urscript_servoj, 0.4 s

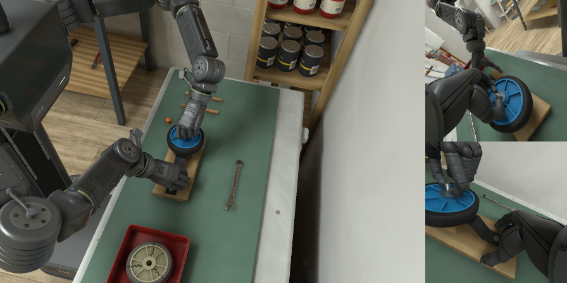R joints 94 40 -121 126 -153 54 -58, 455 -52 47, 1 37 -93, 100 -1 0, 65, tips 13 1 105, 18 78 105, 4 78 105, -11 78 102, -23 80 90. L joints 97 36 -109 96 128 -52 -63, 468 56 100, 0 0 -100, 27 96 0, 7, tips 15 -24 90, 16 -52 92, 5 -37 55, -8 -34 51, -18 -33 46. Torso joints 724. Base. Camera 636 -547 886, -9 60 -79, 98 21 5
servoj([1.6356, 0.7003, -2.1151, 2.2033, -2.6784, 0.9496, -1.0163]) # right
rq_move(51) # right
set_thumb([0.013, 0.001, 0.105]) # right
set_index([0.018, 0.078, 0.105]) # right
set_middle([0.004, 0.078, 0.105]) # right
set_ring([-0.011, 0.078, 0.102]) # right
set_little([-0.023, 0.080, 0.090]) # right
servoj([1.6878, 0.6344, -1.9085, 1.6791, 2.2283, -0.9109, -1.0987]) # left
rq_move(231) # left
set_thumb([0.015, -0.024, 0.090]) # left
set_index([0.016, -0.052, 0.092]) # left
set_middle([0.005, -0.037, 0.055]) # left
set_ring([-0.008, -0.034, 0.051]) # left
set_little([-0.018, -0.033, 0.046]) # left
set_torso([0.724])
set_base([0.000, 0.000, 0.0000])

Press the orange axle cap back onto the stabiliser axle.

servoj([1.6283, 0.7007, -2.1184, 2.1908, -2.6634, 0.9300, -1.0172]) # right
rq_move(50) # right
set_middle([0.003, 0.079, 0.105]) # right
set_ring([-0.014, 0.077, 0.103]) # right
servoj([1.7839, 0.8575, -1.9487, 1.9193, 2.1930, -0.9086, -1.0361]) # left
rq_move(196) # left
set_thumb([0.014, -0.017, 0.090]) # left
set_index([0.014, -0.061, 0.091]) # left
set_middle([0.005, -0.037, 0.061]) # left
set_ring([-0.008, -0.034, 0.055]) # left
set_little([-0.018, -0.032, 0.048]) # left
set_base([0.000, 0.000, 0.0001])
